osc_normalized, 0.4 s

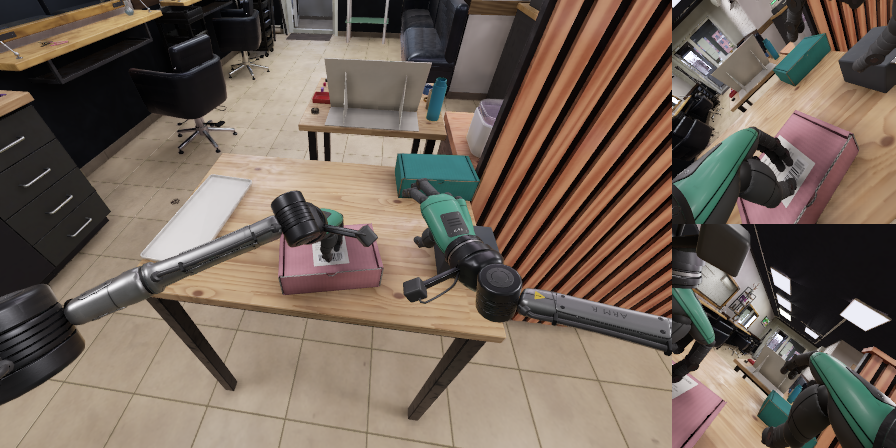R 513 -154 180, 72 13 -69, 66 17 73, 78, tips 15 0 124, 24 93 126, 6 93 125, -10 40 66, -21 39 59. L 500 10 92, 2 -1 -100, -96 29 -2, 15, tips 15 -32 125, 24 -61 125, 7 -62 125, -9 -40 66, -22 -39 59. Base. Head 0 43. Camera 101 0 577, 70 0 -71, 0 -100 0

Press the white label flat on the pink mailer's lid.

[0.000, 0.000, 0.000, 0.000, 0.000, 0.000, -0.61, 0.000, 0.000, 0.000, 0.000, 0.000, 0.000, 0.000, 0.000, 0.000, 0.000, 0.000, 0.000, 0.000, 0.000, 0.000, -0.003, 0.000, -0.073, 0.000, 0.000, 0.000, 0.69, 0.000, 0.000, 0.000, 0.000, 0.000, 0.000, 0.000, 0.000, 0.000, 0.000, 0.000, 0.000, 0.000, 0.000, 0.000, 0.000, 0.000, 0.000, 0.000, 0.000]
